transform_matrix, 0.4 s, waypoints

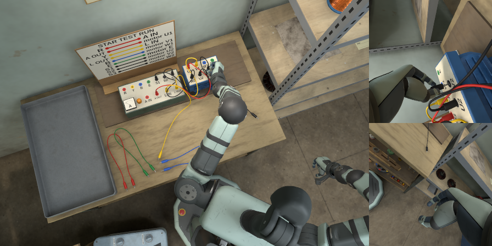R 382 -257 971, -29 -16 -94, 80 49 -33, 17, tips 12 19 104, 13 60 105, 6 36 62, -8 34 55. L 598 365 1012, 15 68 -71, -99 15 -7, 2, tips 12 -29 104, 13 -48 106, 6 -38 52, -8 -36 47. Base. Camera 39 218 2268, 21 11 -97, 44 -90 0
right matrix: -0.520 0.803 -0.292 0.382 0.854 0.493 -0.165 -0.257 0.012 -0.335 -0.942 0.971; gripper: 0.017; thumb: 0.012 0.019 0.104; index: 0.013 0.060 0.105; middle: 0.006 0.036 0.062; ring: -0.008 0.034 0.055
left matrix: -0.063 -0.986 0.152 0.598 -0.715 0.151 0.683 0.365 -0.697 -0.066 -0.714 1.012; gripper: 0.002; thumb: 0.012 -0.029 0.104; index: 0.013 -0.048 0.106; middle: 0.006 -0.038 0.052; ring: -0.008 -0.036 0.047
base: 0.000 0.000 0.000

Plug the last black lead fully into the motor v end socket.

right matrix: -0.521 0.806 -0.281 0.382 0.854 0.493 -0.168 -0.256 0.003 -0.327 -0.945 0.971; gripper: 0.016
left matrix: -0.062 -0.986 0.153 0.597 -0.715 0.151 0.683 0.364 -0.697 -0.067 -0.714 1.011; gripper: 0.000; thumb: 0.014 -0.038 0.102; index: 0.015 -0.038 0.102; middle: 0.006 -0.038 0.053
